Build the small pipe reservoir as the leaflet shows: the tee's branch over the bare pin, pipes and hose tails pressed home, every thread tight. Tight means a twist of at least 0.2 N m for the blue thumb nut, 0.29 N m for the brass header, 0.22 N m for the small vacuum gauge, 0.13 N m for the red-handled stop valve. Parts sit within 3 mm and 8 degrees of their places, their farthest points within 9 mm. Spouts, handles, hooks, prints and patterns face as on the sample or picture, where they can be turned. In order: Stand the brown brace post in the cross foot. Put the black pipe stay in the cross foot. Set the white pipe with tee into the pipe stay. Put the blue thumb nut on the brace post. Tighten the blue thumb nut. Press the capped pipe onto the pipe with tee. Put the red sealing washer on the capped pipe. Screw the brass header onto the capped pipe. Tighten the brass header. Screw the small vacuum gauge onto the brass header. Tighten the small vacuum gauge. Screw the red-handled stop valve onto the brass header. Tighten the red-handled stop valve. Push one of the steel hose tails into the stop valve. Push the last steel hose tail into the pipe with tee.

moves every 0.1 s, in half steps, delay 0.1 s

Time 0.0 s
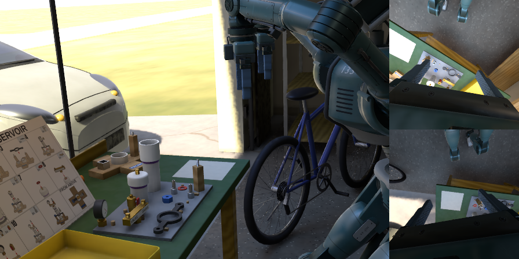C516 R550568631500600501503501400110e578526699 L528565556500600501503501400110e566523492

hold
R500496500 L500496500
R500486500e500486500 L500486500e500486500
R500472500e500472500 L500472500e500472500
R500460500e500460500 L500460500e500460500
R500452500e501456498 L500452500e502456501
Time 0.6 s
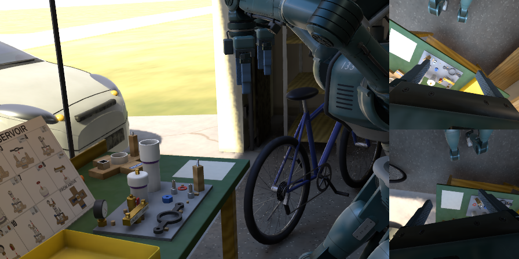C516 R550564631500600501503501400110e578523699 L528561556500600501503501400110e566520492

R500450500e501456498 L500450500e502456501
R500456500e500460500 L500456500e500460500
R500460500e500460500 L500460500e500460500
R500460500e500458500 L500460500e500458500
R500460500e500458500 L500460500e500458500
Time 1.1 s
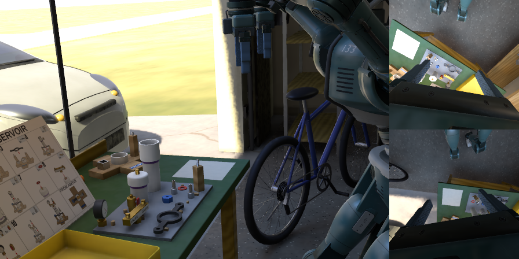C516 R550551631500600501503500400110e579512698 L528549556500600500503500400110e566509492

R500458500e500458500 L500458500e500458500
R500460500e500460500 L500460500e500460500
R500460500e500460500 L500460500e498460499
R500458500e500458500 L500458500e500458500
R500460500e499460502 L500460500e500458500
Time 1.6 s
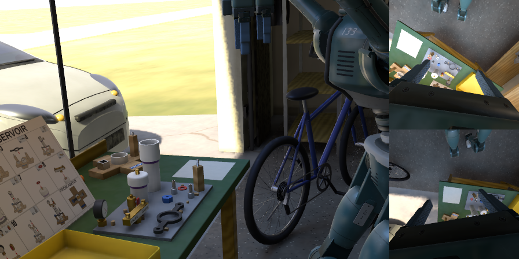C516 R550540631500600501503501400110e579501698 L528538556500600500503500400110e566498492

R500460500e500460500 L500460500e500460500
R500466500e499462502 L500466500e498462499
R500474500e499464502 L500474500e498466496
Le499480497
L500498500
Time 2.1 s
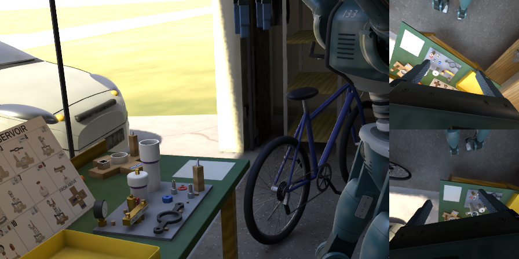C516 R550532631500600501503501400110e578491698 L528529556500600501503501400110e566487492

hold
hold
hold
hold
B504501507
B512502520
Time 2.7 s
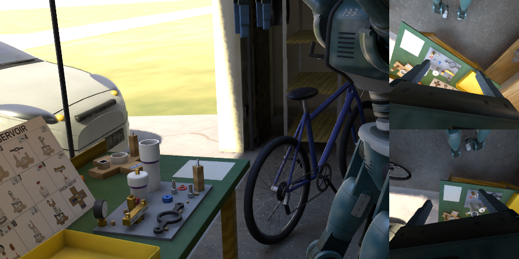C516 R550532631500600501503501400110e578490699 L528529556500600500503500400110e566486492

B522503536
B530505550
B536507561
B540508568
R501498498 B543508573
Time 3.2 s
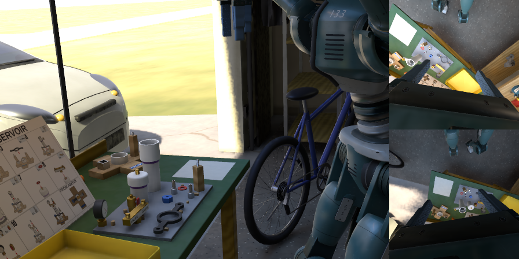C516 R530532614500600500520500402110e551490688 L520529537499600500520500402110e568486481

B542508573
B540508569
B536507562
B530505551
B521504536
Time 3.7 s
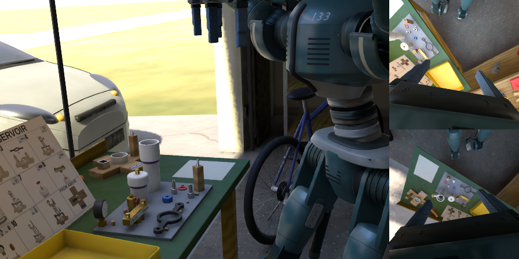C516 R505532583500600501543501410110e507490659 L515529505499600501543501410110e576486464

B513502522
hold
hold
hold
hold
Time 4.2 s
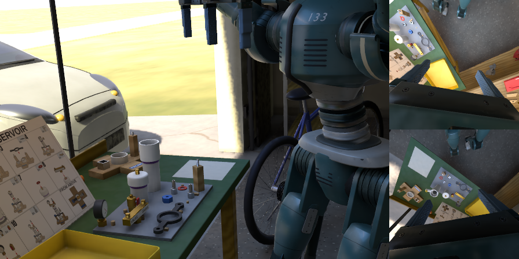C516 R501532576500600501548501412110e495490649 L515529499499600500548501412110e579486459

hold
hold
hold
R494510506500500500495 L519500489
R486526510500498500482 L539500475
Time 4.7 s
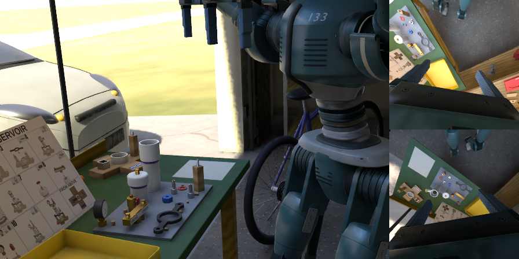C516 R501532576500600501548501412110e496490649 L516529499499600500548500412110e579486459

R474554519500496500500 L562500462
R461578527500496500480 L579500451
R456592531500494500500e492556538 L584500447e586526462
R455598533499494502481e497556538 L584500447e587528468
R459602535499494502500e499560539 L587498446e587536472
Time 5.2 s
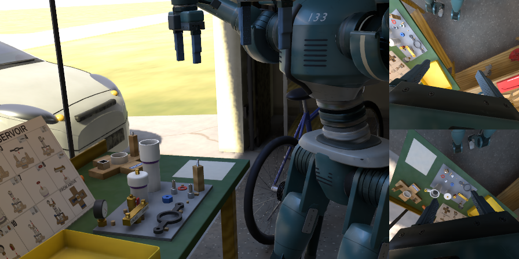C516 R492550582500600500552500414073e493500655 L534529487499600500548501412110e596491450

R466604535500494500486e501560536 L585500448e583544474
R475606536500494500500e505558534 L583500448e579548480
R483606534499496502490e508554531 L576500451e571546486
R491608532499496502500e511548528 L560500462
R502604530500496500500e510548525 L537500476
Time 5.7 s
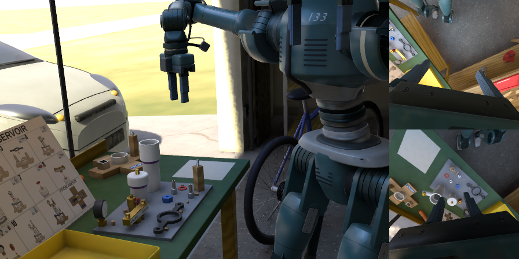C516 R485578591500600500556500417045e494516665 L555529474499600500548501412110e618503444

R524602522500496500500e505552518 L516500489
R544594514500496500500e501544510
R546584506499496502500e496534500
R538576503e493534496
R522554500500498500500
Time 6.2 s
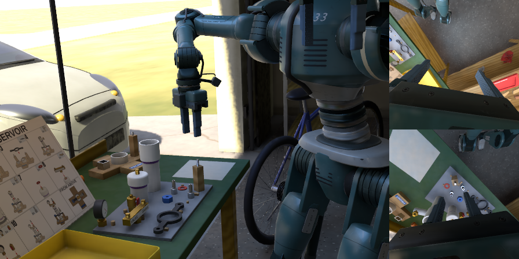C516 R493604596500600500559500419045e494528668 L559529472499600500548500412110e622506444

R509534501
R500514500
R500504500
hold
hold
R500500500
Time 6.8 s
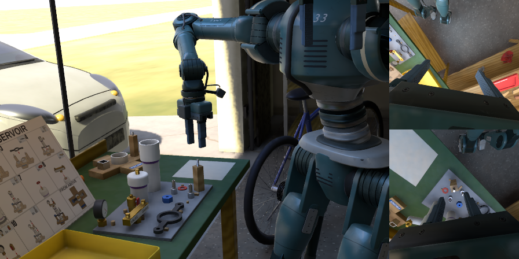C516 R495610596500600500559500420045e493531667 L559529472499600500548500412110e622506444

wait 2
R500514500
R500530500500502500500
R500546500
R499552502501502498500e488524485 Le501500498
R500558500
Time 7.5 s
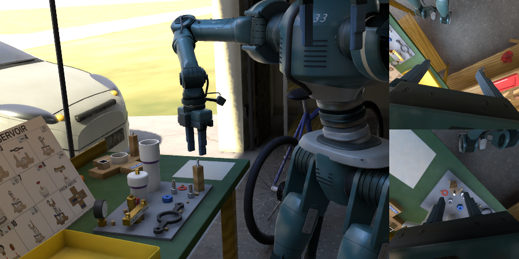C516 R495618596500600501559501419045e491533665 L559529472499600500548500412110e622506444

R500560500
R500552500
R500542500
R500530500
R500522500
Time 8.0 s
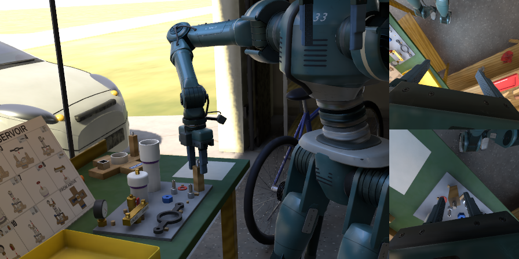C516 R495631596500600501559501419045e488538661 L559529472499600500548500412110e622506444

hold
R500504500
hold
R500500500500500500460
R500498500500500500460
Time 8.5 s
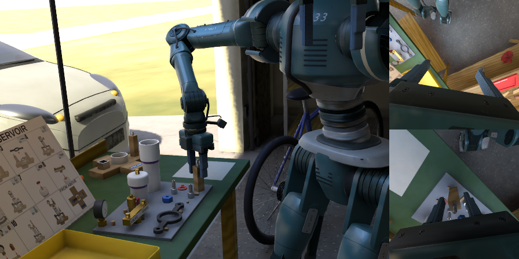C516 R495633596500600501558501419043e488540660 L559529472499600500548500412110e622506444

R500498500500500500461
hold
hold
hold
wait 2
R500480500
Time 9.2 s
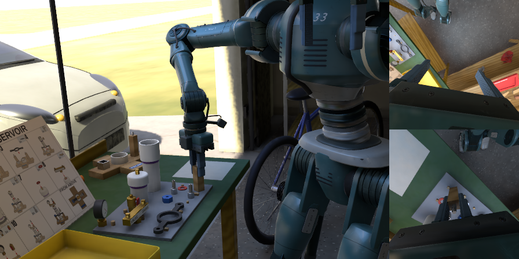C516 R495633596500600501558501419022e488540660 L559529472499600500548500412110e622506444

R498458503500502500500
R488442516500508500500
R476438534500516500500
R458440559500528500500
R443448578500538500500
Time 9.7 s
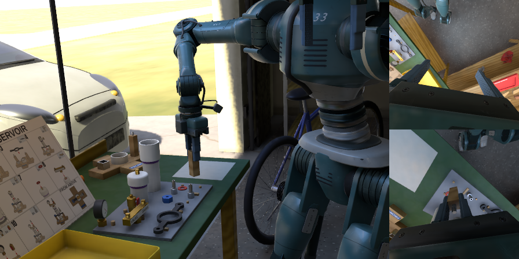C516 R491621601500600501551500414022e493536667 L559529472499600500548500412110e622506444

R432452587502542501500
R429456590502544501500
R419468586500544500500
R411482581500544500500
R403492574502544501500
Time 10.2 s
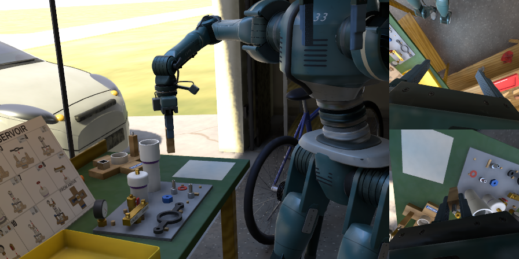C516 R473610624501600500515500401022e513535683 L559529472499600500548500412110e622506444

R397498569502544501500
R394502563500544500500
R391504556499544502500
R386510546501544503500e439490459
R383514535502544501500e427486444 Le500496500
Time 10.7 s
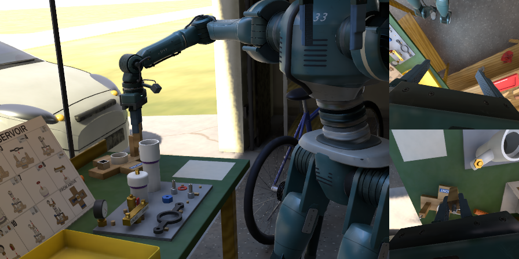C516 R445610641501600499474500403022e508534680 L559529472499600500548500412110e622506444

R383518527502544501500e423494432
R386518522501540503500e425504421
R411526517502532501500
R439534511502524501500
R466538505
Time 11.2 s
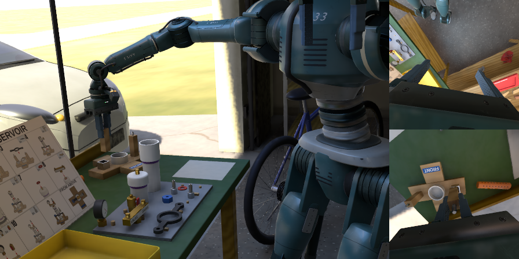C516 R418615647501600500442500418022e489534662 L559529472499600500548500412110e622506444

R486532500
R496518500
R500506500
hold
R500500500500502500500
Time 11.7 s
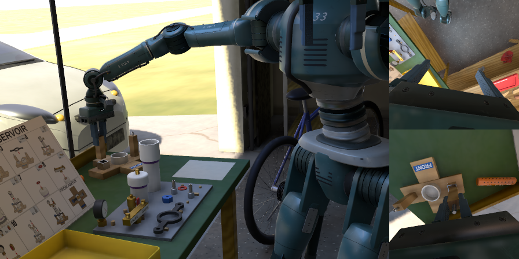C516 R415620647500600500440500420022e485538655 L559529472499600500548500412110e622506444

hold
R500500500500500500500
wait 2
R503506502
R507512504501502498500
R507518504
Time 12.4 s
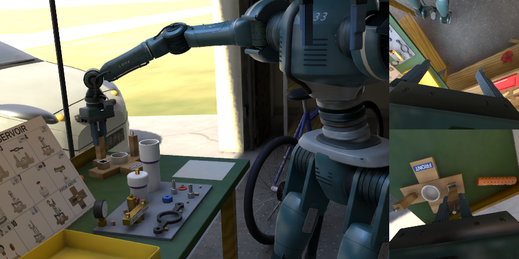C516 R415621648500600500439500420022e485538655 L559529472499600500548500412110e622506444

R503518502
R500516500
R498512499
R500510500
hold
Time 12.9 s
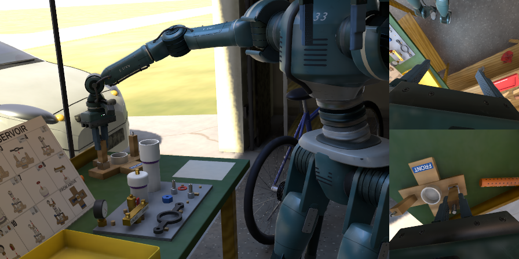C516 R416625648501600500439501421022e484540654 L559529472499600500548500412110e622506444

hold
hold
R500508500
R500516500
R500524500
R500526500
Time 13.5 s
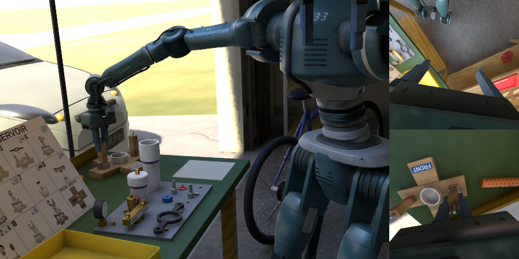C516 R416626648501600500439501421022e484541654 L559529472499600500548500412110e622506444

R500524500
R500520500
hold
hold
hold
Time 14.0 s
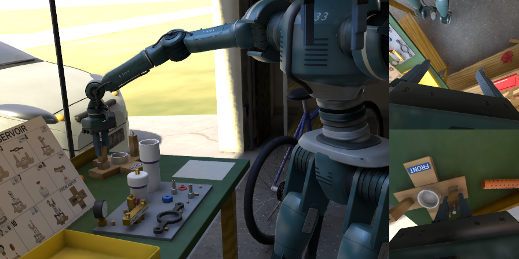C516 R416629648501600501439501421022e483543652 L559529472499600500548500412110e622506444

R500508500
R500504500
R500502500
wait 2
R500502500500500500514
hold
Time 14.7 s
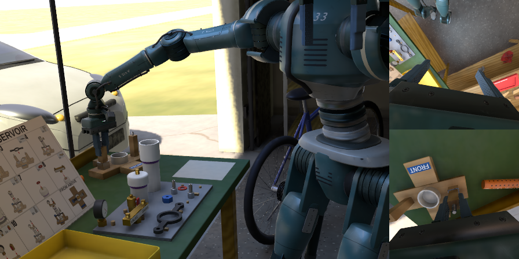C516 R416629648501600501439501421022e483543652 L559529472499600500548500412110e622506444

hold
hold
R500488500
R500468500
R501444503
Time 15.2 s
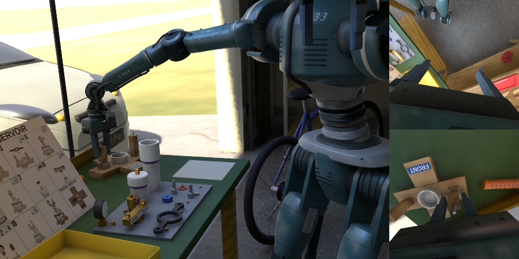C516 R416629648501600501439501421036e484542652 L559529472499600500548500412110e622506444

R502422501
R504420493
R511432479500504500500
R522454455500512500500e513470520 Le500502500
R536478428498524499500
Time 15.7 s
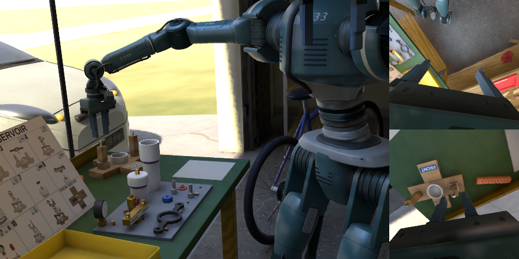C516 R417611646500600501438501422036e487534659 L559529472499600500548500412110e622506444

R547494407498530499500
R554500392498534499500
R555500388498534499500
R557500385498534499500
R557502385499536497500e482486472
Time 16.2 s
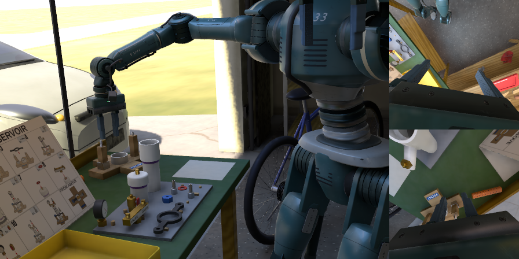C516 R429609622500600500420500440036e488530661 L559529472499600500548500412110e622506444

R557502389499536497500e474486459
R557500389498536499500e475488458
R557502389500534500500
R557504389500534500500
R558506387498536499500
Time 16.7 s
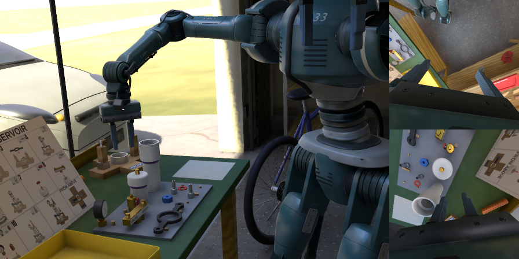C516 R444609592500600500405500468036e482527651 L559529472499600500548500412110e622506444

R557514389498536499500
R555524391499536497500e472502413
R553534394499536497500
R551542397500536500500
R550550399500536500500
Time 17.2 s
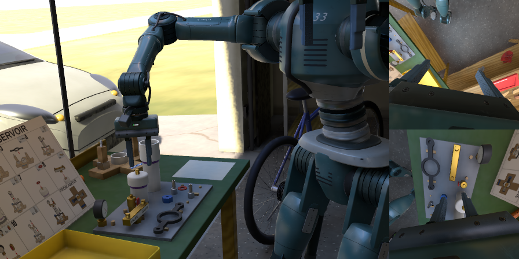C516 R459614563501600500400501500036e475528629 L559529472499600500548500412110e622506444

R549554401500534500500
R544554412498530499500
R535554430497524501500
R521550456499516502500
R508542479500508500500e507522471
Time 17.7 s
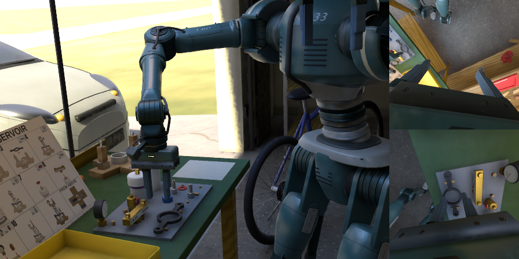C516 R471628539500600500404500528036e474538605 L559529472499600500548500412110e622506444

R502526494e504510483
R500512500
hold
hold
hold
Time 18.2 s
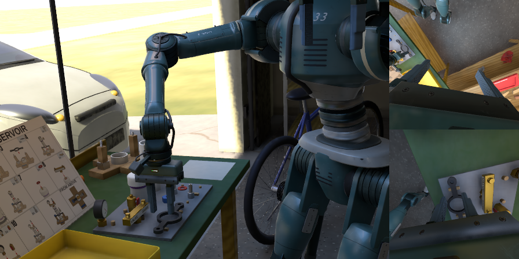C516 R472634536500600500405500531036e475541601 L559529472499600500548500412110e622506444

hold
R497512498
R496524495
R496530495
R498530496
R499526497
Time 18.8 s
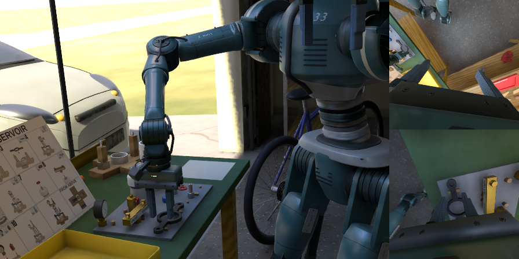C516 R471638536500600500405500531036e476544599 L559529472499600500548500412110e622506444

R500520500
R497510501
R500504500
hold
R500500500500500500464
